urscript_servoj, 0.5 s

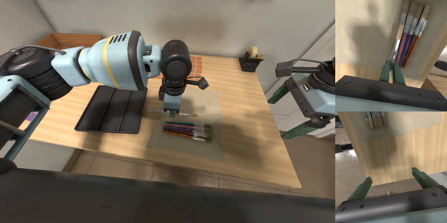R joints 126 65 -80 123 99 -101 -26, 420 -299 143, 0 0 -100, 100 -9 0, 110. L joints 119 16 -87 100 89 -92 -9, 463 9 61, -1 0 -100, -100 6 1, 10. Torso joints 341. Base. Head 5 55. Camera 208 6 430, 57 5 -82, 9 -100 0
servoj([2.1997, 1.1417, -1.3974, 2.1552, 1.7342, -1.7545, -0.4504]) # right
rq_move(0) # right
servoj([2.0756, 0.2706, -1.5242, 1.7396, 1.5449, -1.6110, -0.1621]) # left
rq_move(233) # left
set_torso([0.341])
set_base([0.000, 0.000, 0.0000])
set_head([0.0873, 0.9604])

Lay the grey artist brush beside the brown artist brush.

servoj([2.2000, 1.1414, -1.3971, 2.1552, 1.7351, -1.7549, -0.4501]) # right
servoj([2.0499, 0.1157, -1.5379, 1.7088, 1.5132, -1.5959, -0.0646]) # left
rq_move(237) # left
